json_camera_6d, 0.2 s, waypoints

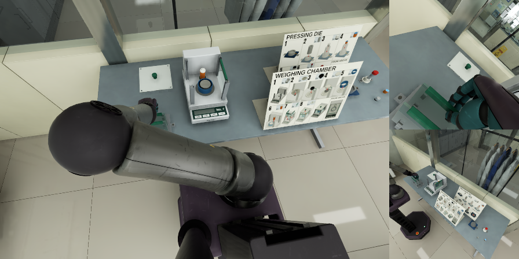R -215 -66 819, -2 39 92, -29 -88 37, 5, tips 15 37 125, 21 57 126, 4 55 126, -13 53 123, -27 52 110. Base. Camera 846, 0 -43 -90
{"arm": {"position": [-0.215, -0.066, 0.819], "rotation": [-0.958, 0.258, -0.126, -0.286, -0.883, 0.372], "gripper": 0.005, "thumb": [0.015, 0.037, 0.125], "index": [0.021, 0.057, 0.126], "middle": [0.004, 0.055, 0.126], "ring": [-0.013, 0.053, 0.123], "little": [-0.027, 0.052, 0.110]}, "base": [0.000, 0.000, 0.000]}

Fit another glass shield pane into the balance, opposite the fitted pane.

{"arm": {"position": [-0.215, -0.066, 0.819], "rotation": [-0.958, 0.257, -0.126, -0.286, -0.883, 0.372], "gripper": 0.000, "thumb": [0.017, 0.060, 0.117], "index": [0.020, 0.044, 0.121], "middle": [0.004, 0.051, 0.123], "ring": [-0.012, 0.049, 0.120], "little": [-0.027, 0.052, 0.110]}, "base": [0.000, 0.000, 0.000]}
